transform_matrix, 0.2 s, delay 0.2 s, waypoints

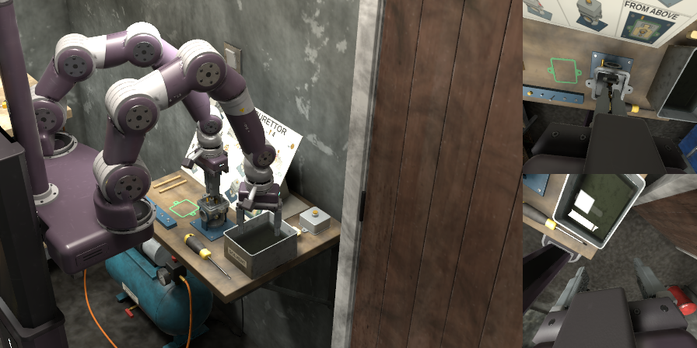R 372 -271 184, 1 0 -100, 70 -71 1, 79. L 425 0 130, 1 0 -100, -1 -100 0, 7. Base. Camera -500 -1341 1255, 53 64 -55, 77 -63 0
right matrix: 0.710 0.704 0.007 0.372 0.704 -0.710 0.000 -0.271 0.005 0.005 -1.000 0.184; gripper: 0.079
left matrix: 1.000 -0.009 0.008 0.425 -0.009 -1.000 0.000 0.000 0.008 0.000 -1.000 0.130; gripper: 0.007
base: 0.000 0.000 0.000

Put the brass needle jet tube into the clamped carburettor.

right matrix: 0.710 0.704 0.007 0.372 0.704 -0.710 -0.001 -0.271 0.004 0.006 -1.000 0.184
left matrix: 1.000 -0.011 0.008 0.425 -0.011 -1.000 0.008 0.000 0.008 -0.008 -1.000 0.122; gripper: 0.000
base: 0.000 0.000 0.001
